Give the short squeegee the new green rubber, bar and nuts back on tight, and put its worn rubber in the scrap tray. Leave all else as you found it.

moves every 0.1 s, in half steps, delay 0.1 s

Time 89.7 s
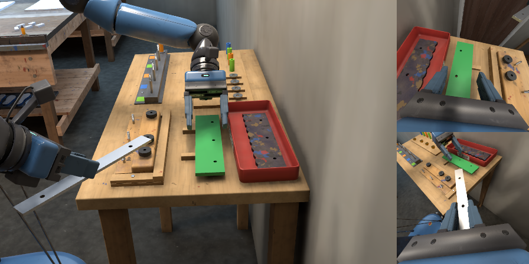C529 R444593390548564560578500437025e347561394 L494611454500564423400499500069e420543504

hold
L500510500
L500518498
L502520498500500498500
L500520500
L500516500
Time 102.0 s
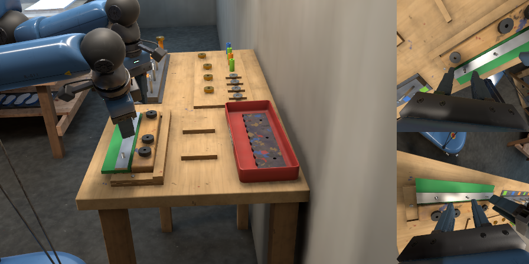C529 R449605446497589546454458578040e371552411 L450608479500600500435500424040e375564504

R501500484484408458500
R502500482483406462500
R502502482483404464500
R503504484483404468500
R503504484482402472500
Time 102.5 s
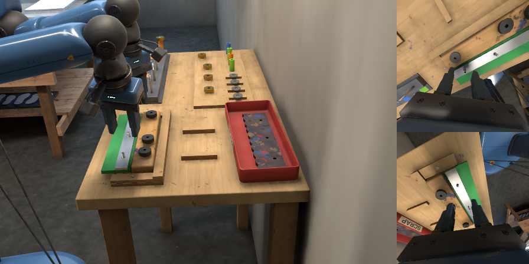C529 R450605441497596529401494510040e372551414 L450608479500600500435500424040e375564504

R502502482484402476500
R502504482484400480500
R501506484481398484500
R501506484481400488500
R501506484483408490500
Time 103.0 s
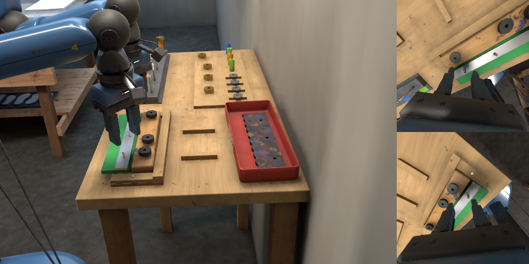C529 R450607437498600510436506424040e373550416 L450608479500600500435500424040e375564504

R501504486487422493500
R501502490490446495500
R500502496496476498500
hold
R500500500
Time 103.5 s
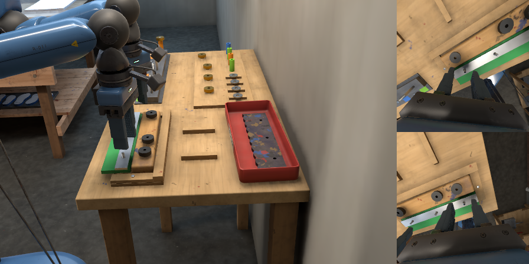C529 R451608434500600500482500402040e372551418 L450608479500600500435500424040e375564504

hold
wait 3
R514502501500500500497 L514502499500500500497
R528506501500502500497 L528506501500498500500
R538510500 L538510500500496500500
R540514500 L540514500500496500500
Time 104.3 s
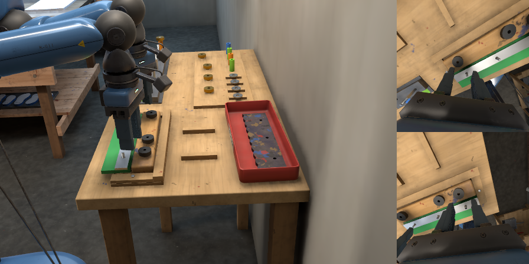C529 R455609434500600500481500402037e376548418 L454608479500600500436500424040e378563503

R530516501 L530518501
R514518501 L514520499
R502520500 L502520500
R498518500 L498516500
L498510500
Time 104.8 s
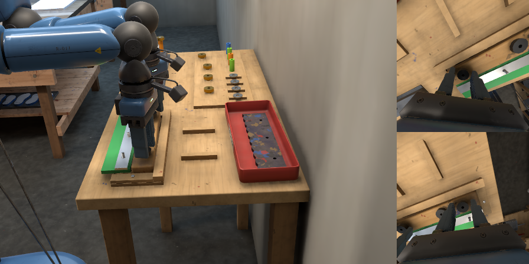C529 R460614434500600500481500402037e383543419 L459614479500600500437500423037e383562502

R500502500
hold
R500500500500502500463 L500500500500500500463
hold
R500498500500500500500
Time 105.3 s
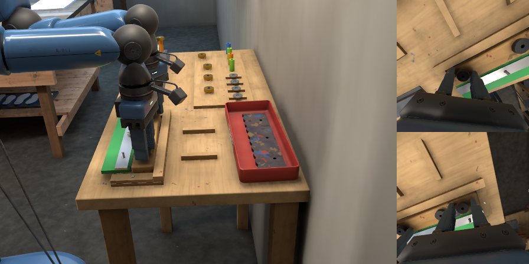C529 R460615434500600500480500402037e383543419 L459615479500600500437500423037e383562502

hold
hold
hold
L500498500
R498490500 L500490500
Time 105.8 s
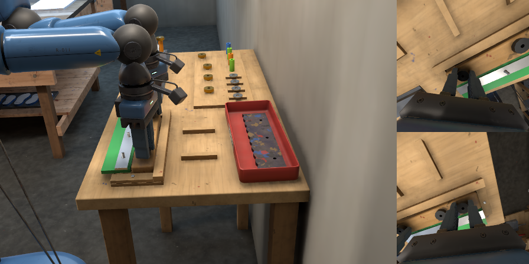C529 R460615434500600500480500402026e383543419 L459615479500600500437500423027e383562502

R496482502 L498480500
R486480501 L486480501
R472484499500498500500 L470486499500502500500
R460492498 L460492498500504500500
R458498498 L458496500500504500500
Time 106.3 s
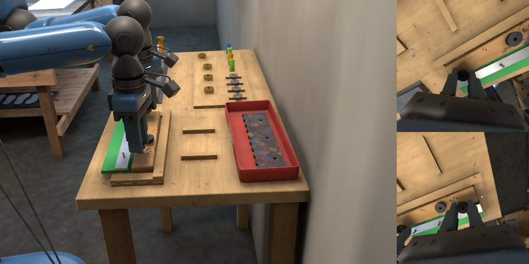C529 R456611434500600500481500402026e379546418 L455611479500600500436500423027e380563503

R462500498 L462498500500504500500
R470500499500498502500 L470500499
R484500501 L484500499
hold
hold
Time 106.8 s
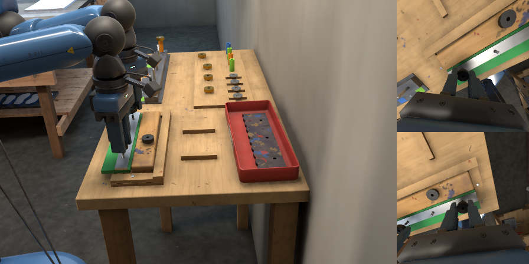C529 R448611434500600500482500402026e370552417 L447611479500600500434500425027e373564505

hold
hold
R500502500 L500502500
R500506500 L500508500
R502508500 L500510500
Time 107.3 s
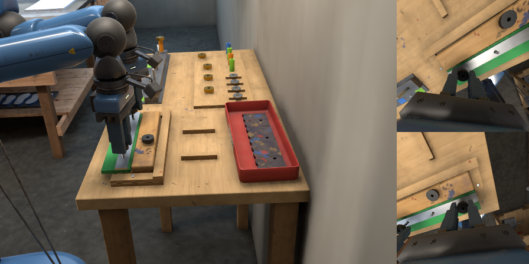C529 R449611434500600500482500402026e371552417 L447611479500600500434500425027e373564505

R502508500 L500508500
R500508500 L500508500
R500510500 L498508500
R500508500 L498508500
R500506500500506498500 L500506500500506500500
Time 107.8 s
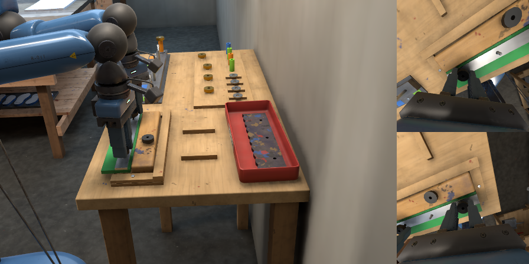C529 R449614434500600500482500402025e371552417 L447614479500600500434500425027e372564505

R500504500500536498500 L500502500500536500500
R500500500500570500500 L500500500500570500500
R500500500500594500500 L500500500500596500500
R500500502500608500500 L500500500500608500500
R500500502500614500500 L500500500500614500500
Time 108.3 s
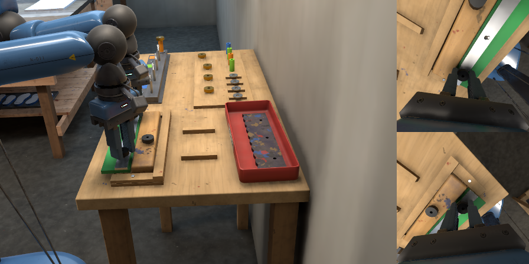C529 R449614434500600500431500428025e371552417 L447614479500600500403500474027e372564505

R500500502500614500500 L500500500500616500500
R502500502500614500500 L500500500500614500500
R502500502500614500500 L500500500500614500500
R502500502500614500500 L500500500500614500500
R504500502500616500500 L500500500500614502500
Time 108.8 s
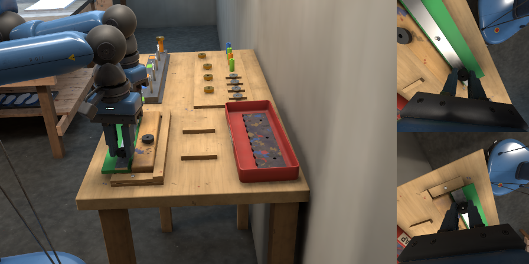C529 R448614434500600500404500529025e370552417 L447614479500600500433500574027e372564505

R504500502500614498500 L500500500500614502500
R506500503500614498500 L500500500500616500500
R506500503500614498500 L500500500500616500500
R506500501500614498500 L500500500500614500500
R506500501500616498500 L500500500502614500500
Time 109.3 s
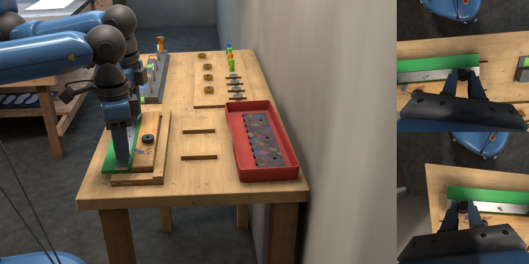C529 R448614434500600500482500598025e370552417 L447614479500600500536500593027e372564505

R506500499500616498500 L500500500502614500500
R506500499500614498500 L500500500502614500500
R506500499498614498500 L500500500502614500500
R506500497498616498500 L500500502502616500500
R506500497500616498500 L500500502500616500500
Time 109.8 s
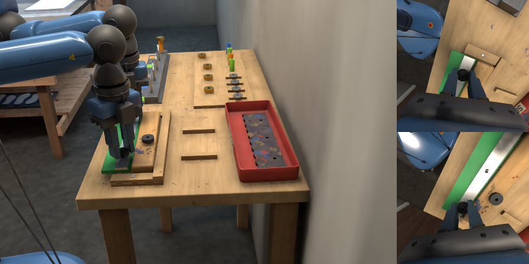C529 R448614435500600500580500560025e370552417 L447615479500600500599500510027e372564505

R504500496498614500500 L500500500500614500500
R504500496498614500500 L500500500502614500500
R502500496498616500500 L500500500500614500500
R502500496500614500500 L500500500500612500500
R502500496500602500500 L500500500500602500500
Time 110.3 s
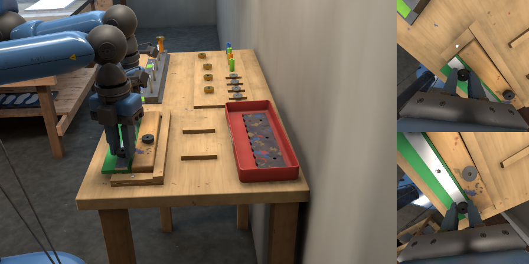C529 R449614435500600500590500455025e371552417 L447615479500600500554500416027e372564505

R500500496498584500510 L500500500500584500510
R500500496498548500500 L500500500500548500508
R500500496500516500500 L500500500500516500500
hold
hold
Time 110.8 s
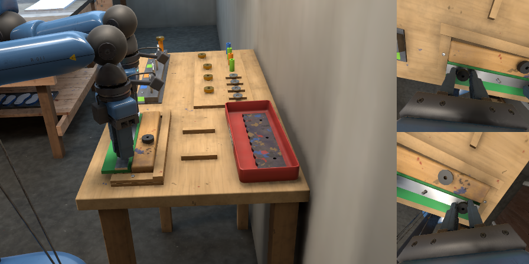C529 R449615434500600500556500417030e371552417 L447615479500600500506500400037e372564505

hold
hold
hold
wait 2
R500498502500464500500 L500498500500466500500
R500498500500426500500 L500498500500428500500
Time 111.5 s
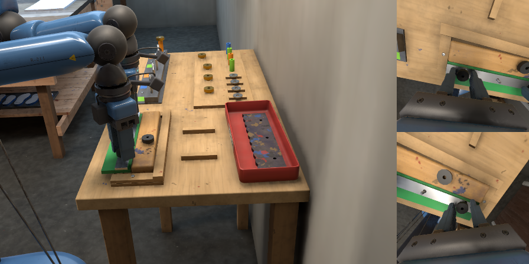C529 R449615434500600500560500420035e371552417 L447615479500600500510500401035e372564505

R500500500500404500500 L500500500500404500500
R498500500500392500500 L500500500500392500500
R498500500500386500500 L500500500500386500500
R500500500500386500500 L500498500502386500500
R500500500500386500500 L498498500502386500500
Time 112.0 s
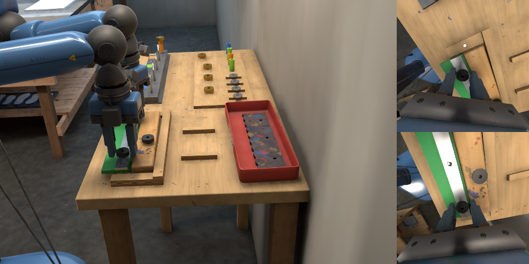C529 R449615434500600500600500505035e371552417 L447615479500600500588500453035e372564505

R500498500500386500500 L500500500500384498500
R498498500500384500500 L500500500500384498500
R498500502500384500500 L500498500500386500500
R500500502500386500500 L500498500500386500500
R500500500500386500500 L500500500500386500500
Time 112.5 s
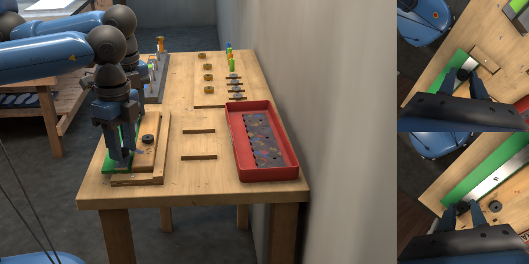C529 R449615434500600500540500592035e370552417 L447614479500600500582500557035e372564505

R500500500500386500500 L500500500500386500500
R500500500500386500500 L500500500500384500500
R500498500500384500500 L498500500500384498500
R498498500500384500500 L498498500500386498500
R498498500500386500500 L500498500498386500500
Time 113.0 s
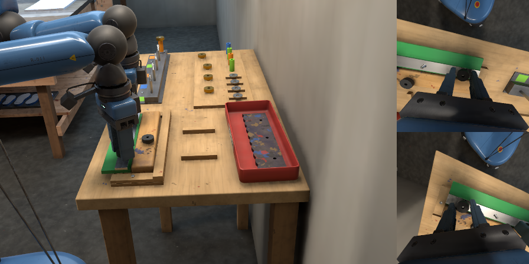C529 R449614434500600500436500577035e371552417 L447615479500600501485499599035e372564505

R500500500500386500500 L500500500498386500500
R500500500500386500500 L500500500500386500500
R500500500500386500500 L500500500500386500500
R500500500500386500500 L500498500500386498500
R500500500500384500500 L498498500500386498500
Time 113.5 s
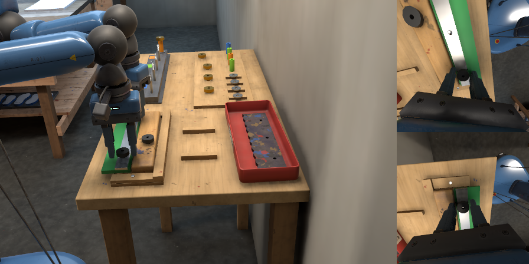C529 R449615434499600500402499478035e371552417 L448614479500600500405500532035e372564505

R498498502500384500500 L498500500500386500500
R498498502500388498500 L500500500500388500500
R500500500500400500500 L500498500500398500500
R500500500500416500465 L500498500500416498465
R500500500500450500500 L500500500500450498500
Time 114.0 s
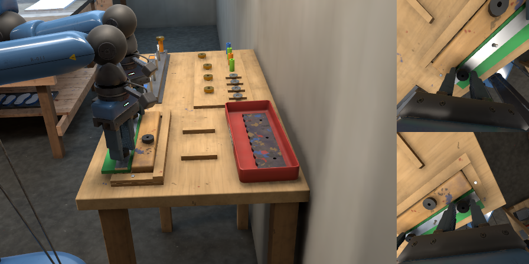C529 R449614434500600500468499405035e371552418 L447614479500600500424500435035e372564505

R500500500500484500500
hold
L500500500
hold
R500498502500506500500 L500500500500506500500
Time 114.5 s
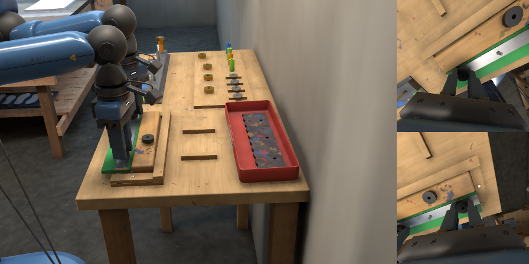C529 R448615434500600499482499402025e371552418 L447614479500600501434501425027e372564505

R500498500500536500500 L500500500500536500500
R500498500500570500500 L500500500500570500500
R500498502500594500500 L500500500500594502500
R500498502500608498500 L500500500500608502500
R500498500500614498500 L500500500500614500500
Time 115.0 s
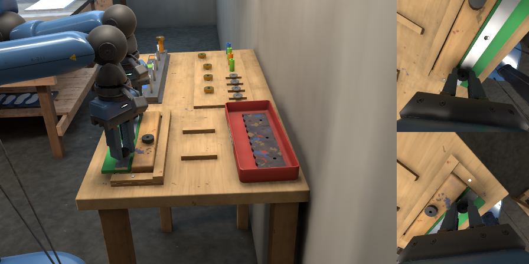C529 R448615434499600500431499427025e371552418 L447614479500600500403501474027e372564505

R500498500500616500500 L498500500500614502500
R500498500500616500500 L500500500500614502500
R500498500500614498500 L500500500502616502500
R500498500500614500500 L498500500502616500500
R500498500500614500500 L498498500502614502500
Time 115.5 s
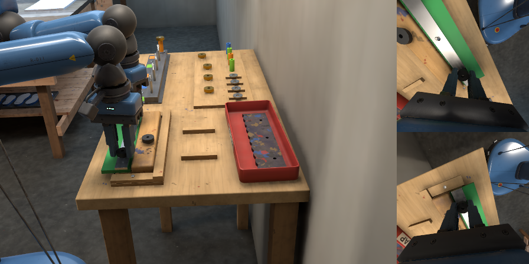C529 R448615434500600500404500529025e370552417 L448614479501600500433501575027e372564505

R500498500498614500500 L498498500502614502500
R500498502498616500500 L500500500502616500500
R500498500498614498500 L500500500502614500500
R500498500500614500500 L500498500502614500500
R502498500500616500500 L500498500502614500500
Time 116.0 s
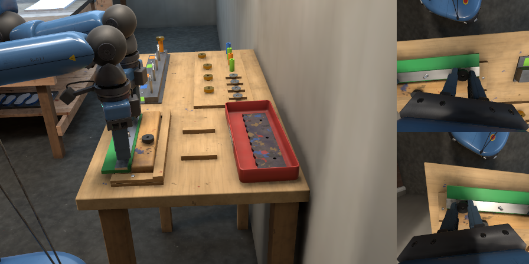C529 R448615434500600500482500598025e370552417 L447614479500600500536500593027e372564505

R500498500498616500500 L500498500502616500500
R500498500498614500500 L500498500502616500500
R500498500498614500500 L500498500502614500500
R500498500498614500500 L500498500500614498500
R500498500498614500500 L498498500500614498500
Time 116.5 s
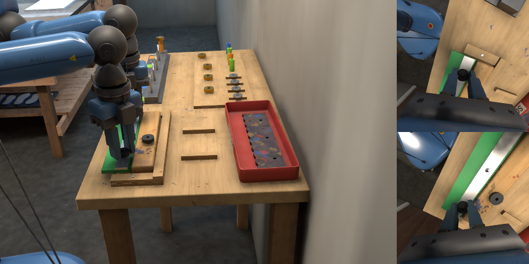C529 R448615434499600500580500560025e371552417 L448614479500600500599500510027e372564505

R500498500498616500500 L498498500500616500500
R500498500498616500500 L500498500500616500500
R500498500498614500500 L500498500500614500500
R500498500498612500500 L500498500500612500500
R500498500498602500500 L500498500500602500500
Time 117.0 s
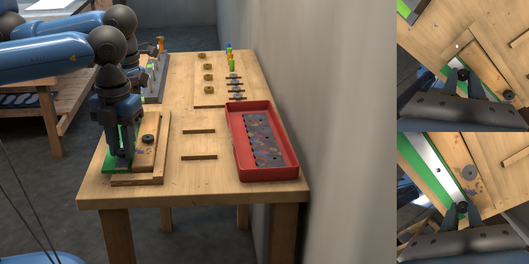C529 R448615434500600500590500456025e371552417 L447614479500600500554500416027e372564505

R500498500498584500510 L500498500500584498510
R500498500500548500500 L500498500500548498508
R500498500500516500500 L498498500500516500500
hold
hold
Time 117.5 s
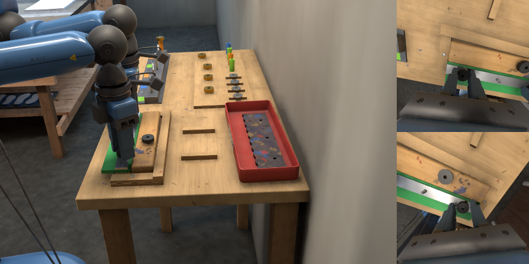C529 R449614434500600500557500418035e371552417 L447614479500600500506500400031e372564505

hold
L500500500
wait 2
R500500500500464500500 L500500500500464500500
R500500500500426500500 L500500500500426500500
R498498500500406500500 L500500500500404500500
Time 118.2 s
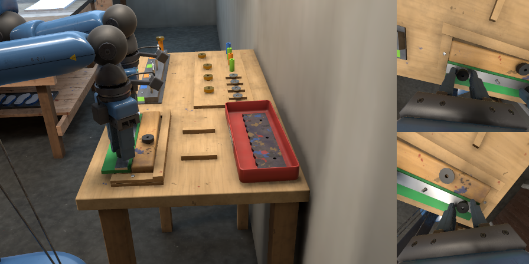C529 R449615434499600500566500425035e371552417 L447614479500600500517500402035e372564505

R498498500500392500500 L500500500500392500500
R500500500500386500500 L498500500500388500500
R500500502500386500500 L498498500500386500500
R500500502500386500500 L500498500500384500500
R500500500500386500500 L500500500500386500500
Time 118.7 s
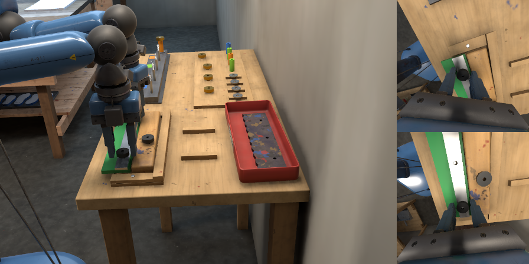C529 R449615434500600500599500516035e371552418 L447614479500600500593500463035e372564505

R500500498500386500500 L500500500500386500500
R500500500500386500500 L500500500500386500500
R498500500500386500500 L500500500500386500500
R498500500500386500500 L500500500500386500500
R500498500500384502500 L500500500500384500500
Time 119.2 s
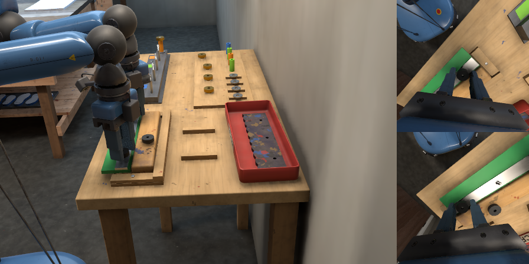C529 R449615434500600500530500595035e370552417 L448615479500600500575500566035e372564505

R500498500500384502500 L498500500500384500500
R500500500500386500500 L498500500500386500500
R500500500500386500500 L500498500500386498500
R500500500500386500500 L500498500500386498500
R500500500500386500500 L500500500500386500500
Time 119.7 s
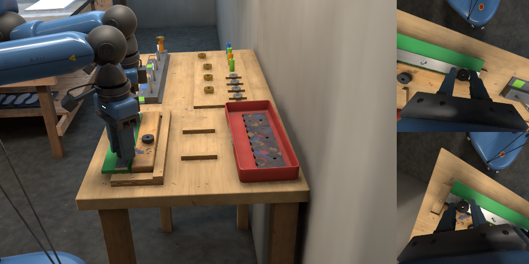C529 R449615434500600500428500570035e371552417 L447614479500600500474500597035e372564505

R500500500500386500500 L500500500500386500500
R500498500500386500500 L500500500500386500500
R500500500500386500500 L500500500500384500500
R498500500500384500500 L500500502500384498500
R500500500500384500500 L498500502500386498500
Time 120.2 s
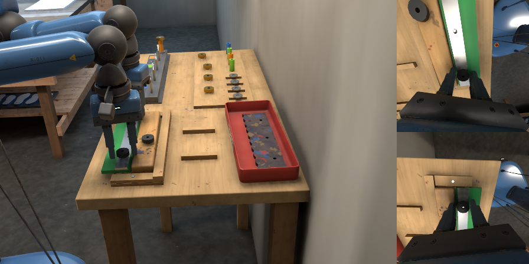C529 R449615434500600500405500468035e371552417 L448615479500600501402499521035e373564505

R500500500500388500500 L498498500500388498500
R500498500500400500500 L500498500500398500500
R500498500500416500465 L500500500500416500465
R500500500500450500500 L500500500500452500500
L500500500500484500500
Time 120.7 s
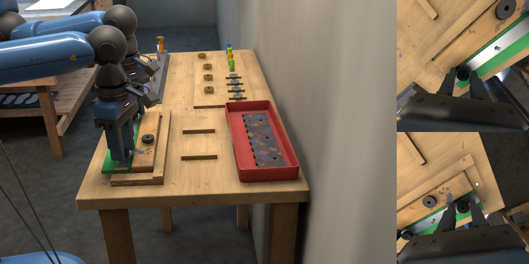C529 R449615434500600500475500403035e371552417 L447615479500600501429500430035e372564505

hold
hold
hold
R498500500500506498500 L500500500500506498500
R498500500500536498500 L500500500500536500500
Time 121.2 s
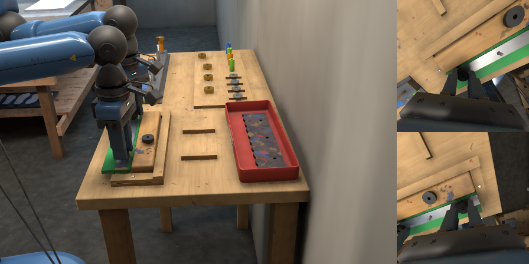C529 R449615434500600500482500402025e371552418 L447615479500600501434500425027e372564505

R500500500500570500500 L500500500500570500500
R500500500500594500500 L500500500500594500500
R500498502500608500500 L500500500500608500500
R500498502500614498500 L500498500500614500500
R500498502500614498500 L500498500500616502500
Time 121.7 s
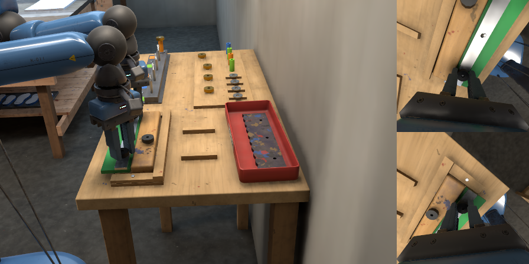C529 R448615434500600500423500436025e370552417 L447615479500600501401500484027e372564505

R502498502500614498500 L498498500500616502500
R502498502500614498500 L498498500500614502500
R500498502500614498500 L498498498500614502500
R500498500500616498500 L498498498502616502500
R502498500500616498500 L498498498502616502500
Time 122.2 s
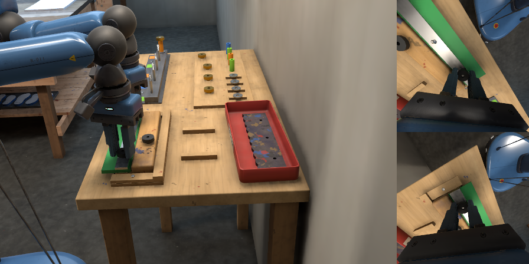C529 R448615434500600500408500539025e370552417 L448615479501600500441500581027e372564505

R502498502500614498500 L500498500502614502500
R502498502500614498500 L500498500502614502500
R502498500500614498500 L500498500502614500500
R502498500500616498500 L500498498502616500500
R502498500500616500500 L500498498502616500500
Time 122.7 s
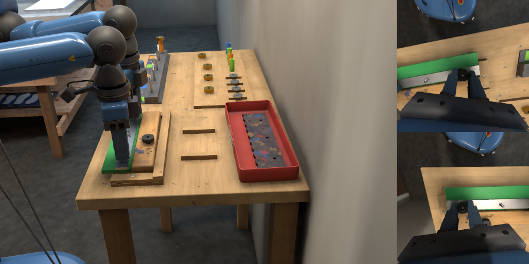C529 R448615434500600500493500600025e370552417 L447615479500600500546500589027e372564505

R502498500500614500500 L500498498500614500500
R502498500498614500500 L500498500500614500500
R502498498498614500500 L500498500500614500500
R502498498500614498500 L498498498500614500500
R502498498500616498500 L498498500500616500500
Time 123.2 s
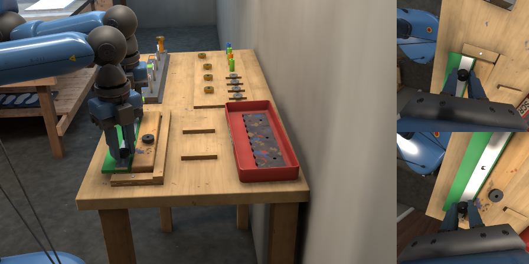C529 R448615435500600500586500551025e370552417 L448615479500600500600500499027e372564505

R500498500500616500500 L500498500500616500500
R500498500500616500500 L500498500502614500500
R500498500500612498500 L500498500502612500500
R500498500500600500500 L498498500502602500500
R500498500500584500510 L498498500502584502510
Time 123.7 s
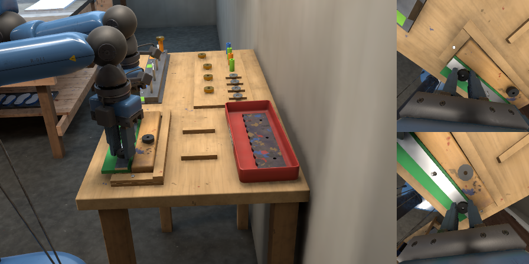C529 R449615434500600500585500447025e370552417 L448615479501600500545500411027e372564505

R500498500500550500500 L498498500502550502508
hold
hold
hold
hold
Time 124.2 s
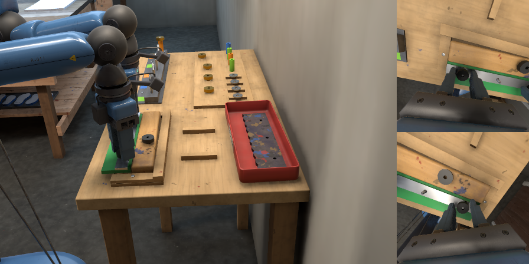C529 R449615434500600500557500418035e371552417 L447615479500600501506501400035e372564505

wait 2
R498500500500464500500 L500500500500464498500
R498500500500428500500 L500500500500426498500
R498498500500406500500 L500500500498404500500
R500498500500392500500 L500500500498392500500
R500500500500386500500 L500500502500388500500
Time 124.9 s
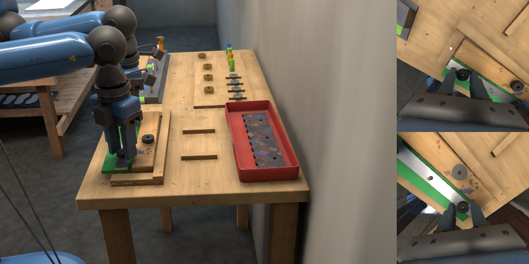C529 R448615434500600500588500452035e370552417 L447615479500600500551500414035e372564505

R500500500500384500500 L498500500500386500500
R500500500500384500500 L500500500500384500500
R500500500500386500500 L500500500500386500500
R498498500500386500500 L500498500500386498500
R498498500500386500500 L498498500500386498500
